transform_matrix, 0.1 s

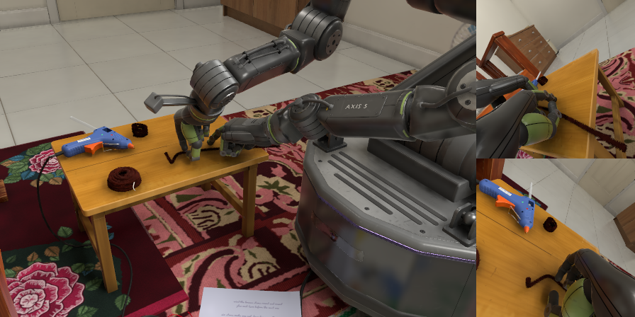R 408 -287 243, 1 -1 -100, -12 -99 1, 8, tips 18 31 107, 18 63 109, 7 43 74, -10 41 66, -22 39 60. L 325 -249 227, 19 -29 -94, -49 80 -35, 0, tips 32 -78 95, 29 -110 122, 5 -40 64, -10 -37 59, -22 -37 55. Camera 728 420 711, -45 -72 -52, -85 52 2
right matrix: 0.993 -0.117 0.015 0.408 -0.117 -0.993 -0.007 -0.287 0.016 0.006 -1.000 0.243; gripper: 0.008; thumb: 0.018 0.031 0.107; index: 0.018 0.063 0.109; middle: 0.007 0.043 0.074; ring: -0.010 0.041 0.066; little: -0.022 0.039 0.060
left matrix: -0.848 -0.493 0.193 0.325 -0.529 0.798 -0.288 -0.249 -0.012 -0.347 -0.938 0.227; gripper: 0.000; thumb: 0.032 -0.078 0.095; index: 0.029 -0.110 0.122; middle: 0.005 -0.040 0.064; ring: -0.010 -0.037 0.059; little: -0.022 -0.037 0.055

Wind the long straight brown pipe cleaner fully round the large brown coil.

right matrix: 0.986 -0.164 0.008 0.394 -0.164 -0.986 -0.001 -0.293 0.008 -0.001 -1.000 0.244; index: 0.017 0.064 0.110; ring: -0.010 0.041 0.065; little: -0.021 0.040 0.059
left matrix: -0.848 -0.493 0.193 0.325 -0.530 0.799 -0.286 -0.249 -0.013 -0.345 -0.939 0.226; thumb: 0.033 -0.078 0.095; index: 0.029 -0.109 0.122; ring: -0.010 -0.038 0.059; little: -0.021 -0.037 0.055
